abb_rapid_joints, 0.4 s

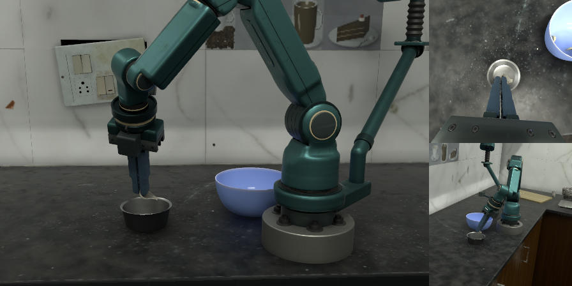R joints -57 24 115 -32 51 -39, 249 142 78, 30 -29 -91, -86 -49 -13, 2. Camera -373 643 332, 65 -73 -22, -74 -67 0
MoveAbsJ [-56.6,23.5,114.9,-31.9,51.1,-39.1], vmax, fine, tool0;
g_MoveTo 2.2;

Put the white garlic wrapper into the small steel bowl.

MoveAbsJ [-54.9,28.8,117.9,-36.7,44.0,-34.0], vmax, fine, tool0;
g_MoveTo 4.9;
